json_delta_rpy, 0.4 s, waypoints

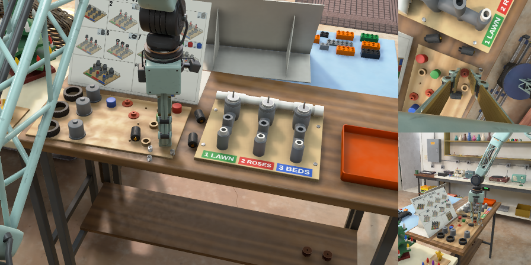R 720 -335 835, 0 0 -100, -98 18 0, 28. Base. Camera -273 -190 1662, 75 -18 -63, -21 -98 3

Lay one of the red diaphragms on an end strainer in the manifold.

{"arm": {"position": {"x": 0.0, "y": 0.0, "z": 3.0}, "grip": 0.07}, "base": {"forward": 0.1, "left": 0.2, "turn_left": 0.0}}
